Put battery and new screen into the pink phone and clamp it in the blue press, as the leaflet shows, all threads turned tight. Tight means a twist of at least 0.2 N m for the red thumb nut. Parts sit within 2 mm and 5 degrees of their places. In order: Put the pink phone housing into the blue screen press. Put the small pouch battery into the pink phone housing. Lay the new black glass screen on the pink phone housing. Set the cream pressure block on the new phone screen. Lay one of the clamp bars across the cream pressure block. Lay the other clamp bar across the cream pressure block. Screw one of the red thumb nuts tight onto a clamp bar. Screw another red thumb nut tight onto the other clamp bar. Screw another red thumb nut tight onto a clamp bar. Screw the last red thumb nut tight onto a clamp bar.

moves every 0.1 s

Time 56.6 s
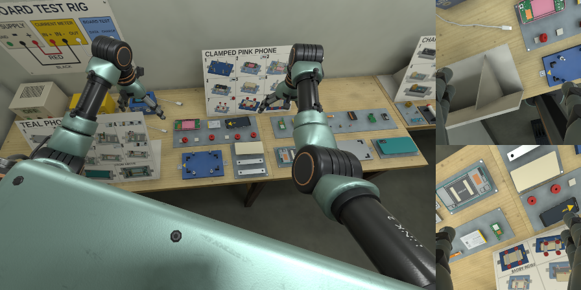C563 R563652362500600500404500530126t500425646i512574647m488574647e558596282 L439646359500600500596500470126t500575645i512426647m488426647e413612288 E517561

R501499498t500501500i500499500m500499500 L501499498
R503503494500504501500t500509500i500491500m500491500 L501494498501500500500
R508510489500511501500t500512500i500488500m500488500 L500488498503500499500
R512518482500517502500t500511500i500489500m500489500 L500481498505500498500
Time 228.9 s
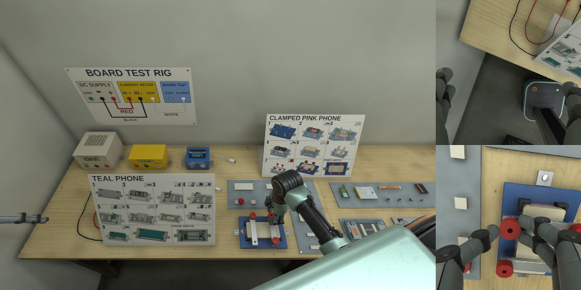C551 R558696326500600500518500402020t500481646i512519647m488518647e588630253 L375634290494598516594500534126t500575645i512426647m488426647e386605207 E480549

Rt500503499i500498499m500497499
Rt500508496i500494497m500494497
Rt500513494i500490496m500490496
Rt500514494
R501499499i500490496m500489496
Ri500490497
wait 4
R502499499
hold
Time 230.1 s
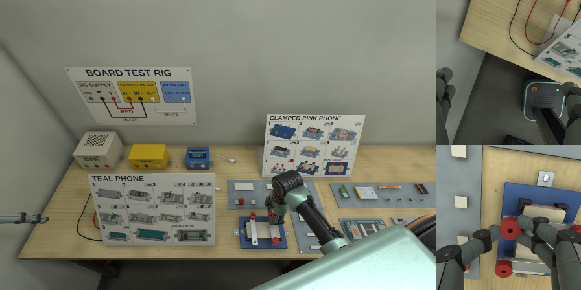C551 R558696326500600500518500402017t500483645i512518646m488517647e589630253 L375634290494598516594500534126t500575645i512426647m488426647e386605207 E480549

hold
R502499499500523500500
R503499499500547500500
R503499499500558500500
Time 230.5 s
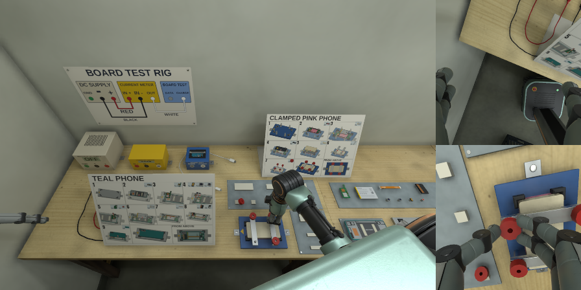C551 R558696326500600500476500403017t500483645i512518646m488517647e589630253 L375634290494598516594500534126t500575645i512426647m488426647e386605207 E480549

R503499498500559500500
R502499498500559500500
R502499498500560500500
R502499497500560500500
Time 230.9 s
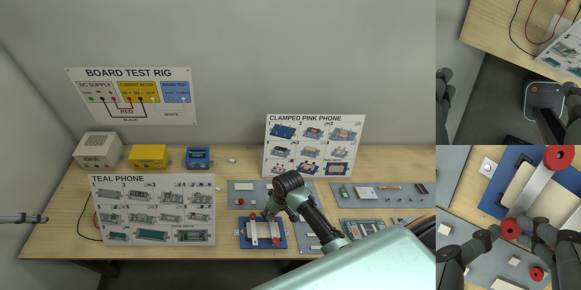C551 R558696326500600501412501453017t500483645i512518646m488517647e589630252 L375634290494598516594500534126t500575645i512426647m488426647e386605206 E480549

R502499497500559501500
R501499497500560501500
R501499497499559500500
R500499497499559500500
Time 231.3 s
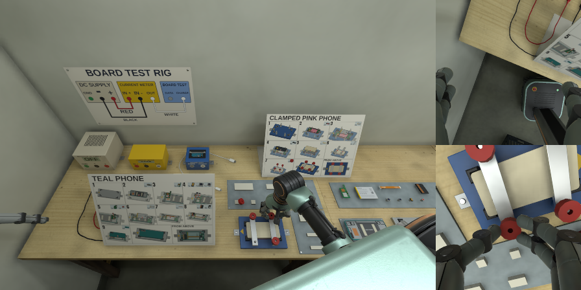C551 R558696325500600500406500535017t500483645i512518647m488517647e590630252 L375634290494598516594500534126t500575645i512426647m488426647e386605206 E480549

R500499498500559500500
R500499498500560500500
R499499498500558500500
R499499498500559500500
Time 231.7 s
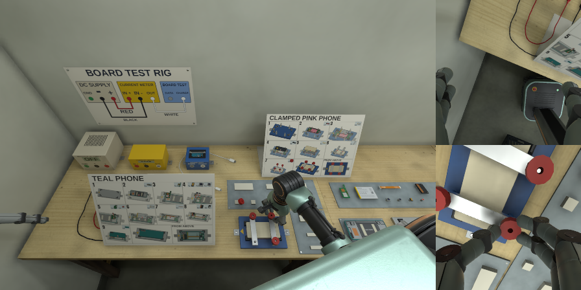C551 R558696325500600500464500593017t500483645i512518647m488517647e589630252 L375634290494598516594500534126t500575645i512426647m488426647e386605207 E480549

R499499499500560500500
R499499499500560501500
R499499499500560500500
R499499500500560500500
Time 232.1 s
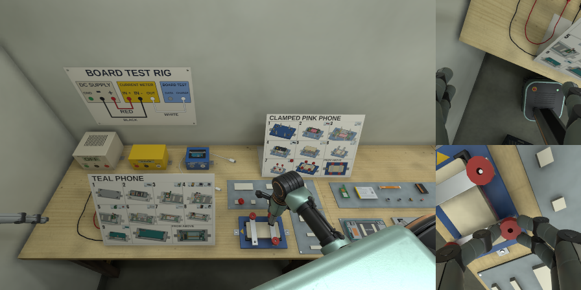C551 R558696325500600500547500588017t500483645i512518647m488517647e589630252 L374634290494598516594500534126t500575645i512426647m488426647e386605207 E480549

R500499500500559500500
R500499500500560500500
R500499501500560500500
R500499501500560500500
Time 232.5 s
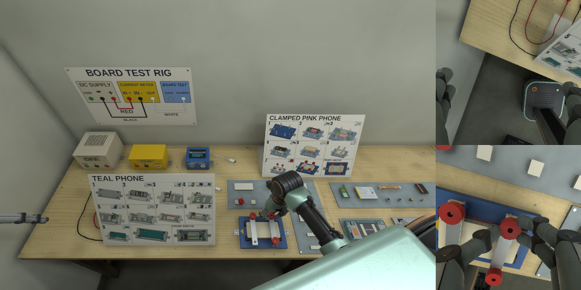C551 R557696325500600500597500523017t500483645i512518646m488517647e588630252 L375634290494598516594500534126t500575645i512426647m488426647e386605207 E480549

R501499501500559500500
R501499501500560500500
R502499501500560500500
R502499500500558500500t500512496i500491497m500491497
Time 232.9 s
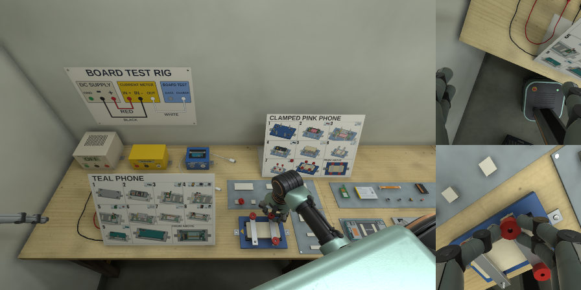C551 R557696326500600500582500443017t500483645i512518646m488517647e588630253 L375634290494598516594500534126t500575645i512426647m488426647e386605207 E480549

R502499500500542500500t500505498i500496499m500496499
R502499500500520500500t500499500i500501500m500501500
Rt500498500i500502500m500502500
Rt500498500i500503500m500503500
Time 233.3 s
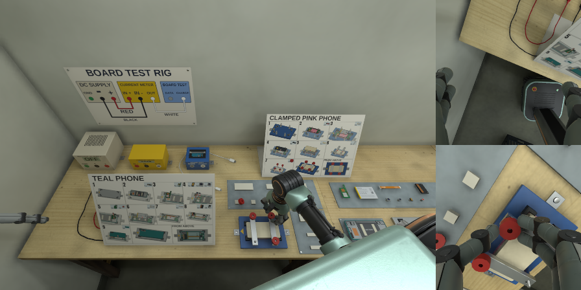C551 R558696326500600500563500422022t500480646i512520647m488519647e589630253 L375634290494598516594500534126t500575645i512426647m488426647e386605207 E480549

Rt500498500
hold
R500499499500500500500
hold
R500499498500483500500
R500500498500460500500
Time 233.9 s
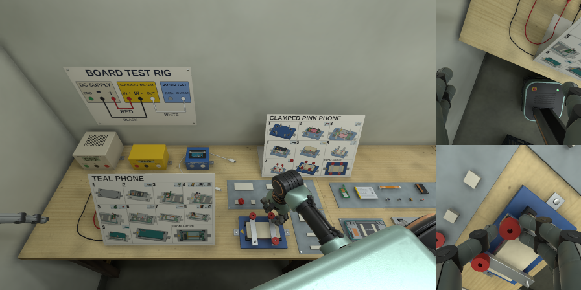C551 R558696326500600500569500427025t500479646i512521647m488520647e589630253 L375634290494598516594500534126t500575645i512426647m488426647e386605207 E480549

R500500498500445500500
R500500499501442500500
R501499499501442500500
R501499498500442500500
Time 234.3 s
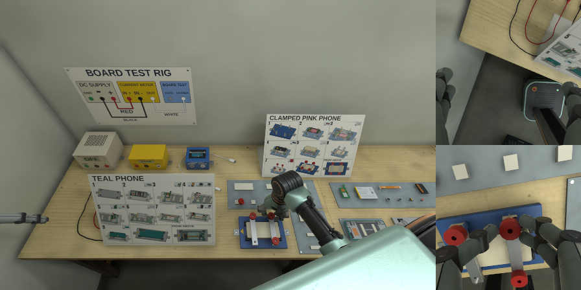C551 R557696326500600501600500500025t500479646i512521647m488520647e588630252 L375634290494598516594500534126t500575645i512426647m488426647e386605207 E480549

R501499498500441500500
R501499498500440500500
R502499499500441500500
R502499499500441500500
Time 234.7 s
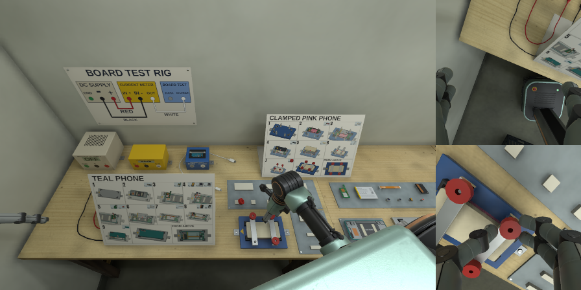C551 R558696325500600500566500575025t500479646i512521647m488520647e589630252 L375634290494598516594500534126t500575645i512426647m488426647e386605207 E480549

R502500499500440500500
R501500499500441500500
R501500499500442500500
R501499499500440500500
